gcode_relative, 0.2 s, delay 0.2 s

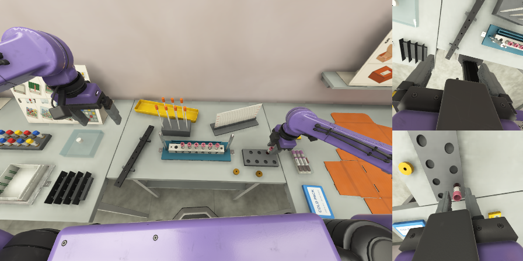R 399 -365 63, 0 0 -100, 100 -8 0, 31. L 415 283 291, 0 0 -100, 0 -100 0, 94. Base. Head -3 56. Camera 121 -4 647, 56 -3 -83, -5 -100 0

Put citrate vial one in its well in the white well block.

T1 G91 G1 X0.0 Y0.0 Z0.0 A0.0 B0.0 C0.0 S12.8
